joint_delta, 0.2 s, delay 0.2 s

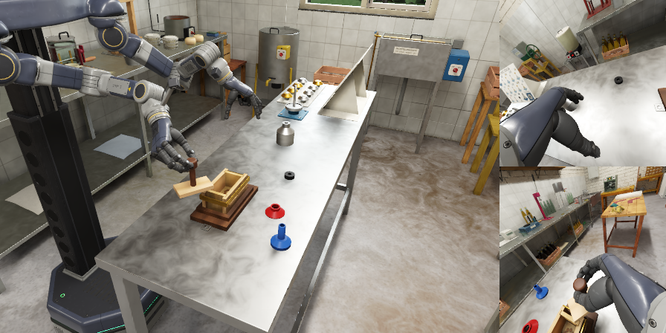R joints -77 66 85 90 -98 -43 101, 593 -101 197, 74 11 -66, 15 -99 0, 22, tips 15 29 124, 24 65 125, 6 67 125, -10 43 56, -22 41 51. L joints 50 54 -63 98 24 -92 55, 556 287 171, 5 -7 -100, -87 -50 -1, 96, tips 14 9 124, 24 -103 125, 6 -103 125, -10 -41 66, -21 -40 59. Torso joints 656. Base. Camera 1056 -748 669, -35 78 -53, 91 42 1

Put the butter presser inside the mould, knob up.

R508555546510687608205485t502524491i498488496m499489496r500500500l500500500 L499501501500501499500499t500500501i500501501m500500500r500500500l500500500 T499 B500500500
